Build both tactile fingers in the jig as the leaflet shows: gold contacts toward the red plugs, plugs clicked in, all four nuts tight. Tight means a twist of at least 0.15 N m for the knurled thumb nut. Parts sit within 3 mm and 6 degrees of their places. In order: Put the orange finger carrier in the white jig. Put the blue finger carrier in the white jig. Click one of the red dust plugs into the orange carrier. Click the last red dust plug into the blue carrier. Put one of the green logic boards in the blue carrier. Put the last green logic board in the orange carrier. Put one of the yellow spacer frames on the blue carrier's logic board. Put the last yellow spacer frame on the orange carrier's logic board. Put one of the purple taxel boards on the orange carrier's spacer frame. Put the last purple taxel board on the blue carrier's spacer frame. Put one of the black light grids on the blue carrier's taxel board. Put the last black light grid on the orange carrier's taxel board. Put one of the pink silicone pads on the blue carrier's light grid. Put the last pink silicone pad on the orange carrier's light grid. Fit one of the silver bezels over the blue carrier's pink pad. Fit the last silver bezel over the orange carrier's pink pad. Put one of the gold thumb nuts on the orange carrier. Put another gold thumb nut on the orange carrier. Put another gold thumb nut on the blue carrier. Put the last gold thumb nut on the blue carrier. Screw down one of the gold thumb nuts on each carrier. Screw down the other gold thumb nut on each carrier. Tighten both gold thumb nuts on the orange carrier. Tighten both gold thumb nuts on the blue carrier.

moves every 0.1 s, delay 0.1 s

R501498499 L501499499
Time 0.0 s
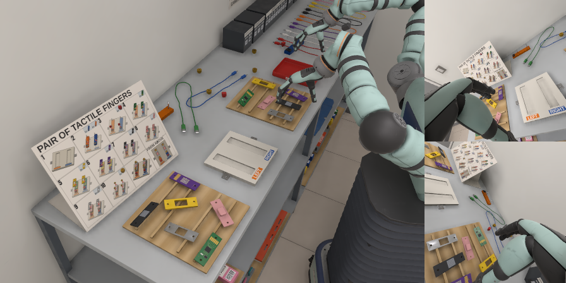C542 R591679576500600500400500510081t513490603i518589604m503590605e687636584 L562667481500600500600500490081t513510603i518411604m503410605e589631404

L501499497500501499500
L500501492500503497500
L499505484501508493500
L498509474502514488500
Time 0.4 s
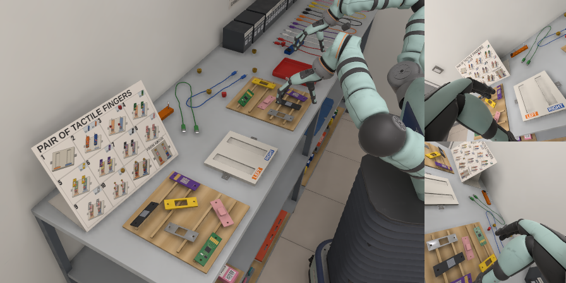C542 R591679576500600500400500510081t513490603i518589604m503590605e687636584 L562668478506600500599495484081t513510603i518411604m503410605e588634400

L497512463504519486500
L496513453506523487500
L497514444508525490500
L499514436509526494500e515547439
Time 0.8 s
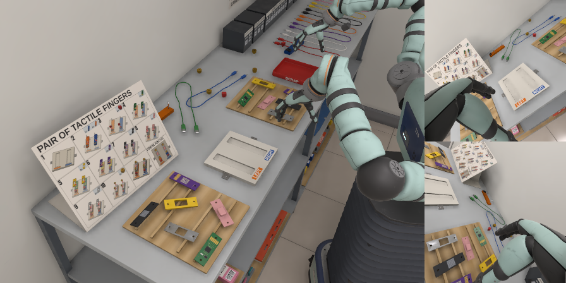C542 R591679576500600500400500510081t513490603i518589604m503590605e687636584 L560674459524597503585480452081t513510603i518411604m503410605e587650378

L501513431509526499500
L504513431508524505500
L508511435505522509500
L512509442502520512500
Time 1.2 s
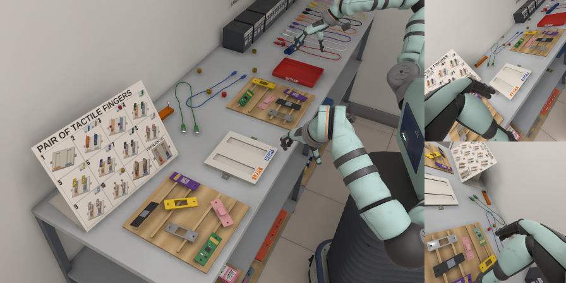C542 R591679576500600500400500510081t513490603i518589604m503590605e687637584 L561680430519598506563493423081t513510603i518411604m503410605e602666352

L513506452499518512500
L513504464497515511500
L511503475496511509500
L507501484497508506500
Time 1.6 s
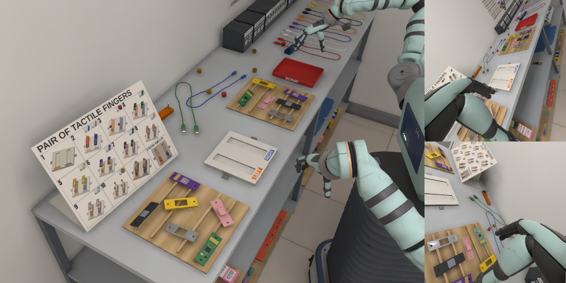C542 R591679576500600500400500510081t513490603i518589604m503590605e687637584 L566683413502600502545500411081t513510603i518411604m503410605e619666341

L504499492498504503500
hold
hold
hold
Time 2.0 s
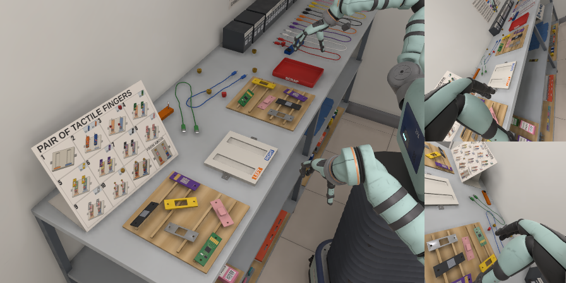C542 R591679576501600500400501510081t513490603i518589604m503590605e687637584 L566683411500600500542500409081t513510603i518411604m503410605e621665340

hold
hold
L503498499
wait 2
L501498500
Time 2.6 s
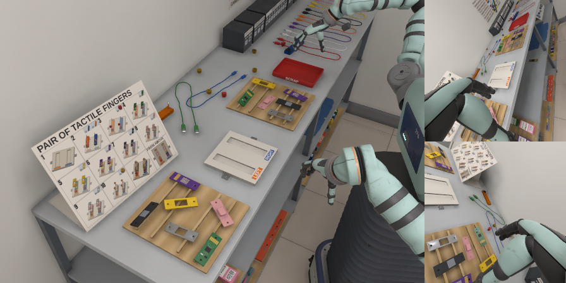C542 R591679576500600500400500510081t513490603i518589604m503590605e687637584 L567683411500600500542500409081t513510603i518411604m503410605e621665340

hold
R501499499500499500500
R498501493500495499500 L501499500
R492504483500487498500
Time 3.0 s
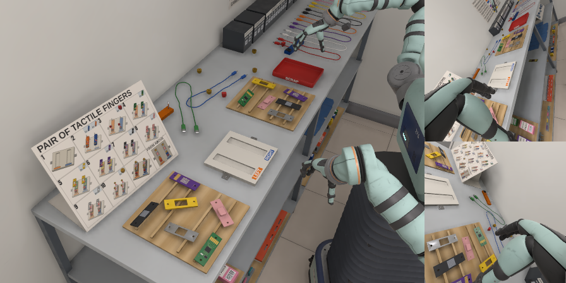C542 R590679575501600500400501508081t513490603i518589604m503590605e686637585 L567683411500600500542500409081t513510603i518411604m503410605e621665340

R487506473500478496500
R484507463500470496500
R484506456500464498500
R487504454499461500500
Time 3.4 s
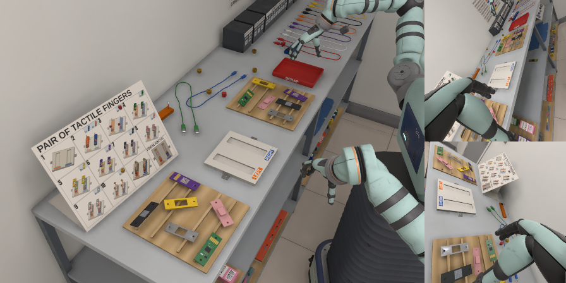C542 R584682562506600502405506471081t513490603i518589604m503590605e669648595 L567683411500600500542500409081t513510603i518411604m503410605e621665340

R490501456498462501500
R494499462497467503500e453536507
R496498471497474504500e465530503
R499498481498483503500e476520500
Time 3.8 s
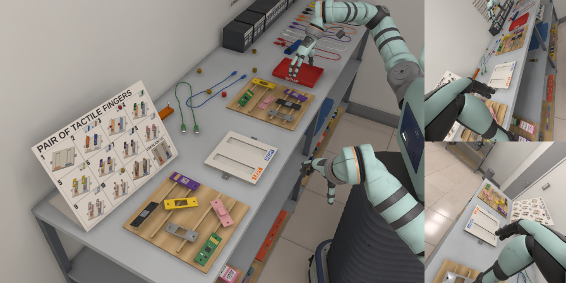C542 R580683544502600502433503426081t513490603i518589604m503590605e650662598 L566683411500600500542500409081t513510603i518411604m503410605e621665340

R501499491499492501500
hold
R501499500
hold
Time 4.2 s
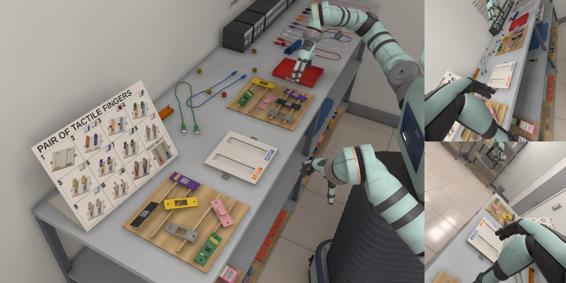C542 R579683540500600500442500419081t513490603i518589604m503590605e647665598 L567683411500600500542500409081t513510603i518411604m503410605e621665340

hold
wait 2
R502497500
hold
R502498500
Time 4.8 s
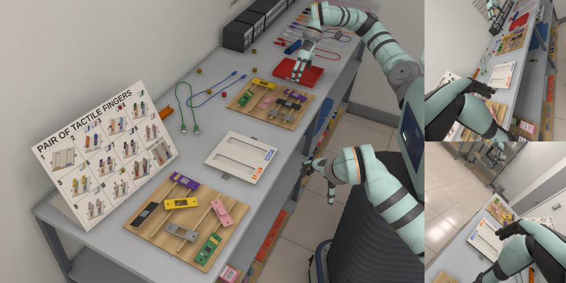C542 R579683540500600500441500419081t513490603i518589604m503590605e647664598 L567683411500600500542500409081t513510603i518411604m503410605e621665340

hold
hold
B501501499
B506505494
B514511485
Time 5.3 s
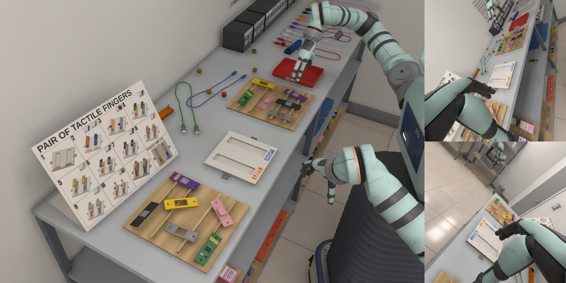C542 R579683541500600500441500419081t513490603i518589604m503590605e647664598 L566682411500600500541500409081t513510603i518411604m503410605e619665340

B523518475
R496500497500499500500 B533525466
B540530459
B546534453
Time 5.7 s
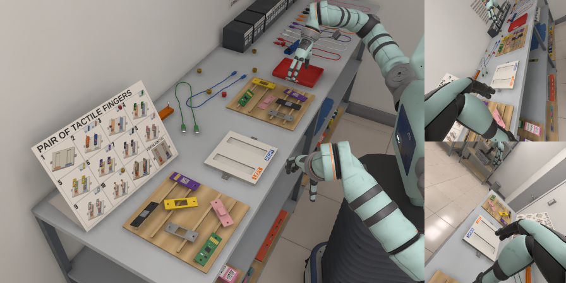C542 R574683541500600500435500424081t513490603i518589604m503590605e646665591 L550682414500600500533500406081t513510603i518411604m503410605e592665338

B550536449
B551538447
B551538448
B549536450
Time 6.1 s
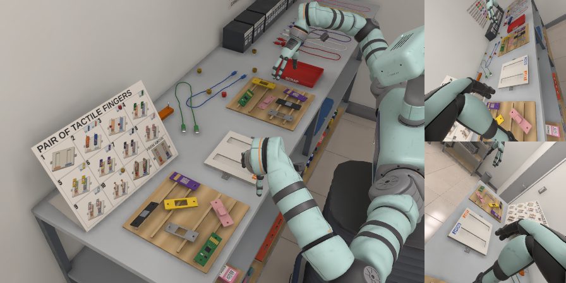C542 R562683543500600500424500435081t513490603i518589604m503590605e642665582 L519683421500600500518500402081t513510603i518411604m503410605e549665339

B544532455
B538528461
B530523468
R505498501 B521517477
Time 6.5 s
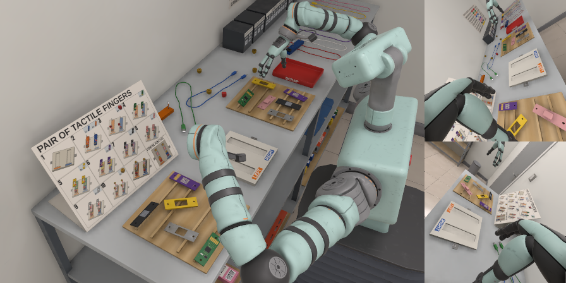C542 R553683546500600500416500446081t513490603i518589604m503590605e639664574 L494683431500600500505500400081t513510603i518411604m503410605e517665345

B512509488
hold
hold
hold
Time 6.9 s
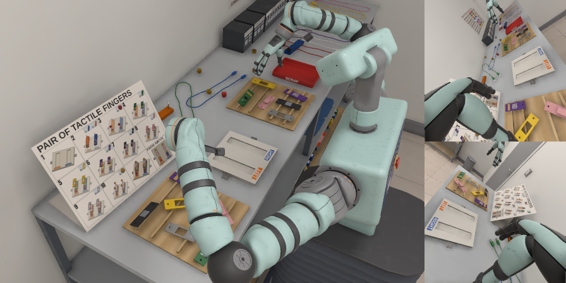C542 R552683547500600500414500448081t513490603i518589604m503590605e638664573 L489683434500600500502500400081t513510603i518411604m503410605e511665347

hold
hold
hold
hold
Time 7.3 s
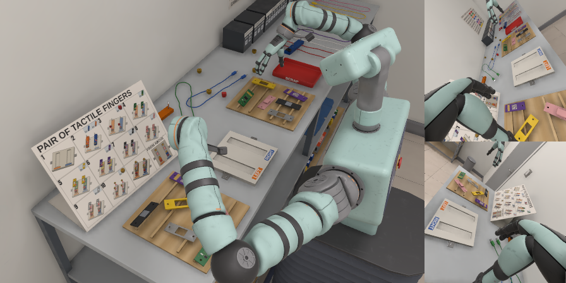C542 R552683548500600500414500448081t513490603i518589604m503590605e638665573 L489683434500600500502500400081t513510603i518411604m503410605e511665347

hold
hold
R501503500 L501503500
R499510500e497511502 L499510500e497510502
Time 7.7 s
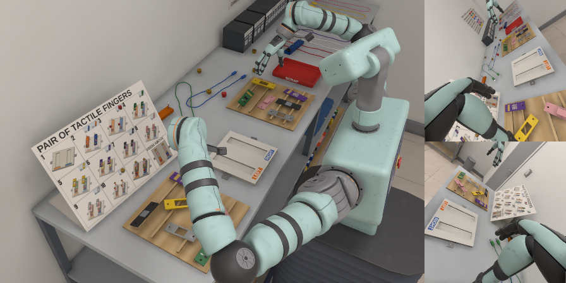C542 R552683548500600500414500448081t513490603i518589604m503590605e638665573 L489683434500600500502500400081t513510603i518411604m503410605e511665347

R499517500500500499500e496517502 L498517500500500499500e496517502
R499522501e497521502 L499523500e496521501
R499525501e500521502 L500526500e499520499
R501523499e501518501 L501522500500500500500e499518499
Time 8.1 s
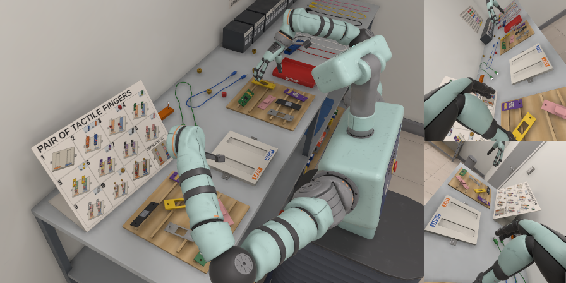C542 R551692548501600500414501448081t513490603i518589604m503590605e637673574 L488692434501600500502500400081t513510603i518411604m503410605e510673347

R503519499e500517501 L502518499e498517501
R502517500499500500500e500516501 L502518498e499516500
R501516500e499513500 L501516499e499514500
R501515500e500511499 L500514499e499513501
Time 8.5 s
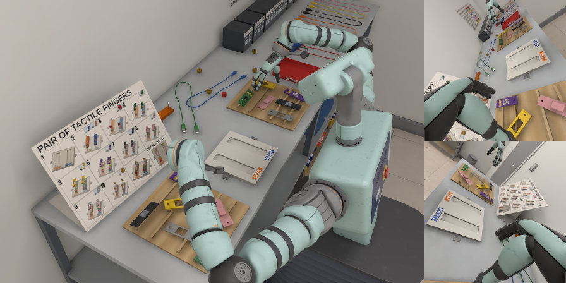C542 R551702548501600499414500448081t513490603i518589604m503590605e638679574 L488702434501600500502500400081t513510603i518411604m503410605e511679346

R502515500e501509497 L500515499e501511501
R502517499e504504493 L501518499e506506500
R502518499e505496488 L502518498e511500501
R502518499e505494485 L502517498e515495503
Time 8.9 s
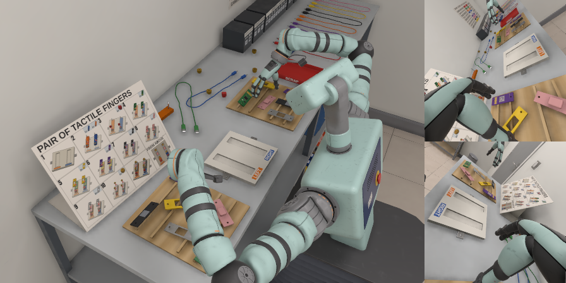C542 R551710548501600499414501448081t513490603i518589604m503590605e640679570 L488710435501600499502499400081t513510603i518411604m503410605e514681346

R503516499e504501487 L502516498e514498504
R503515499e502512492 L503516499e510506504
R503512499501500501500e500521497 L503511498500500501500e507514503
R503505499e499521500 L503505498e503516502
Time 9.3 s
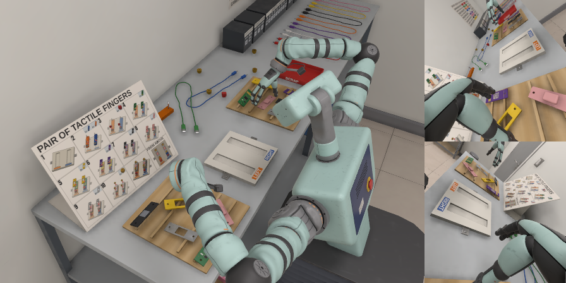C542 R551717548501600500414500448081t513490603i518589604m503590605e642683565 L488717434501600500502500400081t513510603i518411604m503410605e521682347

R503499499e499511502 L503499498e500509500
R503497499e498503503 Le497503500
Re498501504
L501501499500500500500
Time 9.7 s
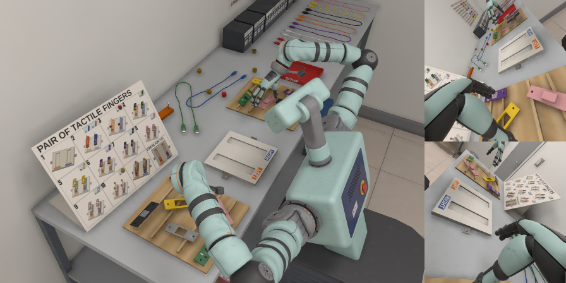C542 R552717548500600500414500448081t513490603i518589604m503590605e643685565 L489717434500600500502500400081t513510603i518411604m503410605e521684347

hold
R496501500500501500500t500504501i500496501m500496500
R488502500500504500500t500510501i500490501m500490500
R479503500500507500500t500511501i500488501m500488500
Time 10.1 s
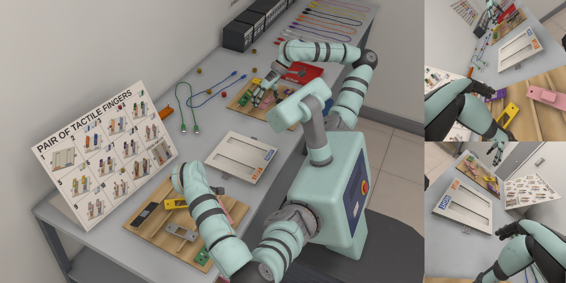C542 R550718548500600500414500450081t513492604i518587605m503588605e640687568 L489718434500600500502500400081t513510603i518411604m503410605e521684347

R470503502499510501500t500513500i500488500m500488500e447560544
R463504504499513501500t500511500i500490500m500488500e439559537
R456505502500514501500t500507500i500496500m500498500e437538520
R451504500501515501500t500502500i500500499m500499500
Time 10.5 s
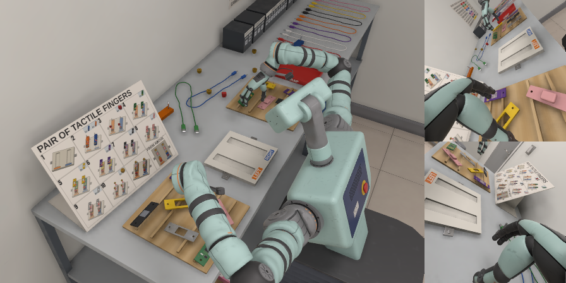C542 R536720549500600499407500464054t513506605i518572606m503573605e616708583 L489718435500600499502499400081t513510603i518411604m503410605e521684347

R449504499501516501500t500503500i500499500m500499500
R449505500501517501500t501516498i500490499m500493499
R449505502501517502500t500501500i500497500m500496500
R449505502501516502500t500498500
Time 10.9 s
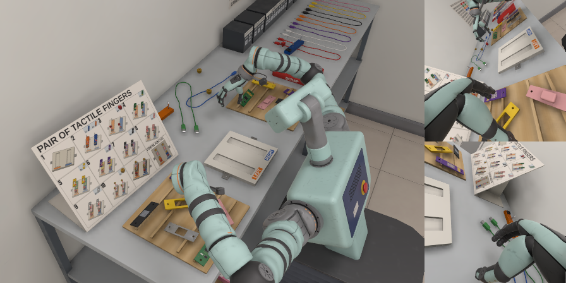C542 R513723550500600499401500488041t513515604i518567605m503570605e593712582 L489718434500600500502500400081t513510603i518411604m503410605e521684347

R450506502501516501500
R449505502501517502500
R449505502501517502500
R450505502501516502500
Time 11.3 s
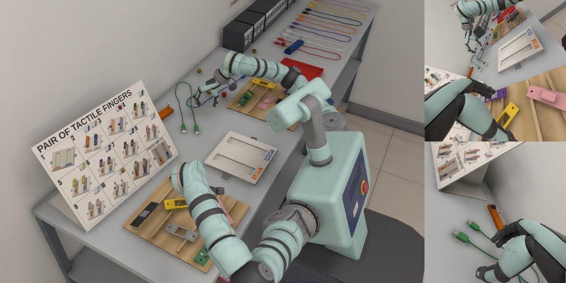C542 R490726551500600499401500513047t513510604i518569605m503569605e573712575 L489718434500600499502499400081t513510603i518411604m503410605e521684347

R450505502502516502500
R450505502502517502500
R449504503502517502500
R450504503502516502500
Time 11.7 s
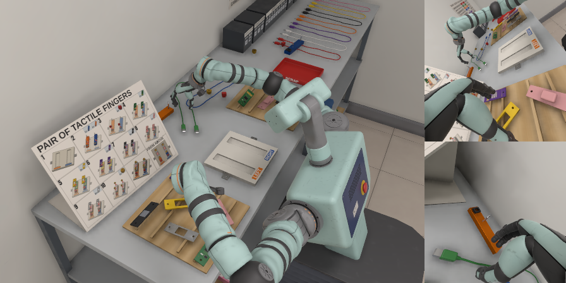C542 R467729552499600499407499537047t513509604i518569605m503569605e554711561 L489718434500600499502499400081t513510603i518411604m503410605e522684347

R456504502501514502500
R464505502502512502500
R470505502502510502500
R483510502502506502500
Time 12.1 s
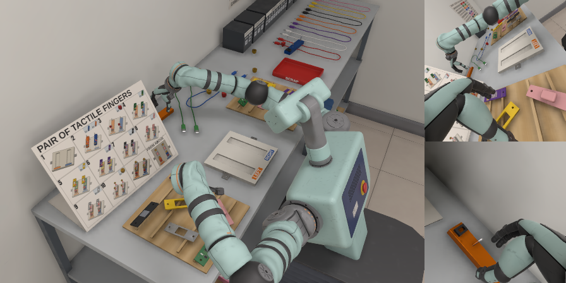C542 R448732553499600500417500555048t513509604i518569605m503569605e539706538 L489718434500600500502500400081t513510603i518411604m503410605e522684347

R497516502
R502512503
hold
hold
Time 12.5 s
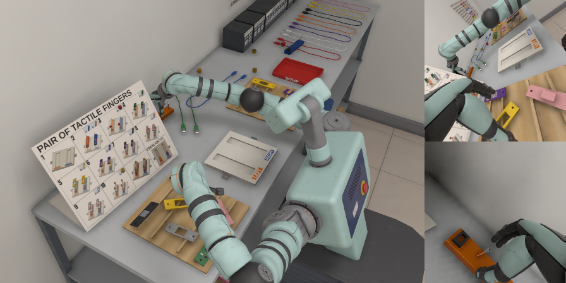C542 R445738554498600501419498558048t513509604i518569605m503569605e538709538 L489718434500600500502500400081t513510603i518411604m503410605e522684347

hold
hold
hold
R505499501
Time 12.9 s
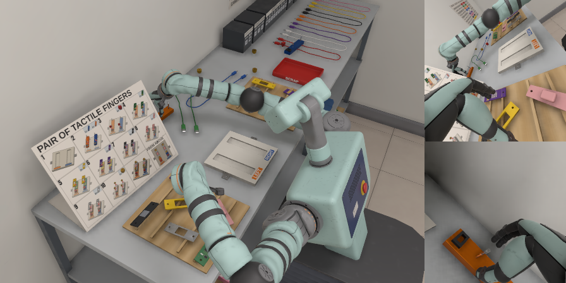C542 R445737554498600502419497558048t513509604i518569605m503569605e538709538 L489718434500600500502500400081t513510603i518411604m503410605e522684347

hold
hold
R503498500
hold
hold
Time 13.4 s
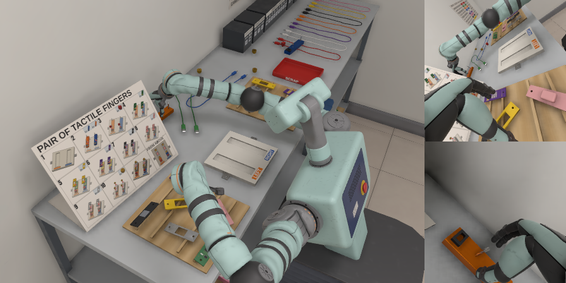C542 R445737554498600502419497558048t513509604i518569605m503569605e539709539 L489718434500600500502500400081t513510603i518411604m503410605e522684347

R505500502
R508503503
R507509503
R505514502
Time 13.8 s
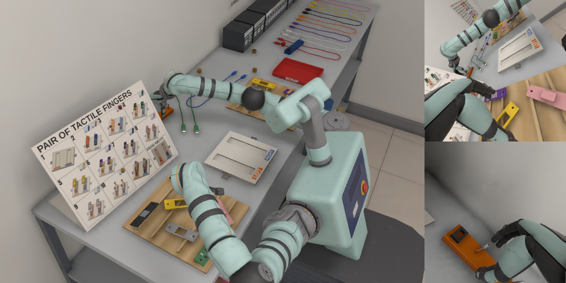C542 R447740555498600502419497558048t513509604i518569605m503569605e540712543 L489718434500600500502500400081t513510603i518411604m503410605e522684347

R503513501
R503510500
R503506499
R503504500
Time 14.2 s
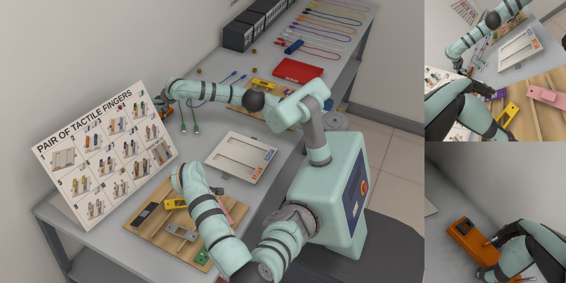C542 R447745555498600502419497558048t513509604i518569605m503569605e541715544 L489718434500600500502500400081t513510603i518411604m503410605e522684347

R502503500
R502503500
hold
hold
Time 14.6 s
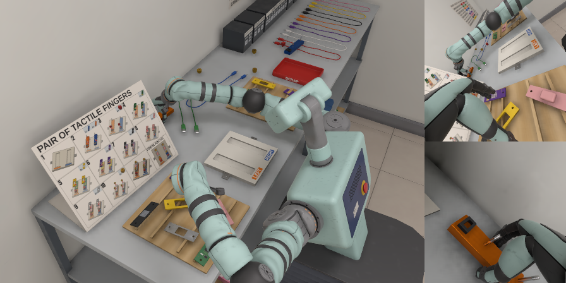C542 R447745555498600501419498558047t513510604i518569605m503569605e541715544 L489718434500600500502500400081t513510603i518411604m503410605e521684347

hold
R502499502t500504500i500495500m500495500
R502495503t500510500i500490500m500490500
R502495503t500512500i500488500m500488500
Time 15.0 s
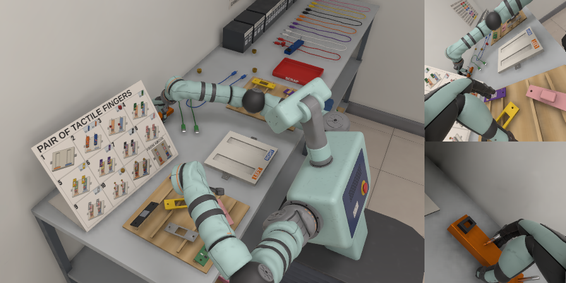C542 R447745556498600501419498558040t513513604i518565605m503565605e541715544 L489718434500600500502500400081t513510603i518411604m503410605e521684347

Rt500511500i500489500m500489500
R503497500t500502500i500499500m500500499
Rt500508499i500497499m500499499
Rt501515496i500493498m500498498
Rt501516496i499491498m500496499
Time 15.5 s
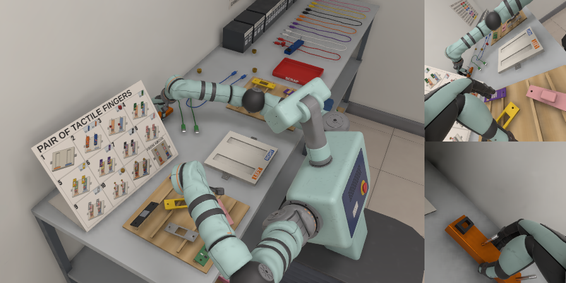C542 R447745556498600501419497558031t513517605i518560605m503561605e541714544 L489718434500600500502500400081t513510603i518411604m503410605e522684347

Rt501517496i499488497m500492498
hold
R502496500
R502494500
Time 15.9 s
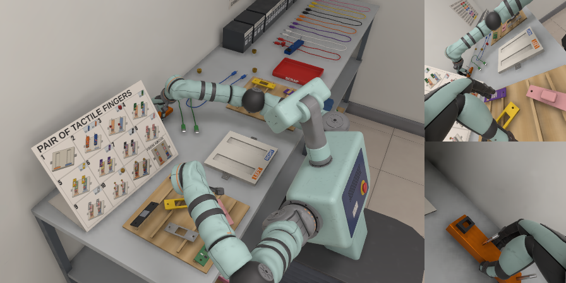C542 R447745556498600502419497558029t513518605i517559605m503560605e541714544 L489718434500600500502500400081t513510603i518411604m503410605e522684347

R503490499
R503486499
R503480500
R503478500
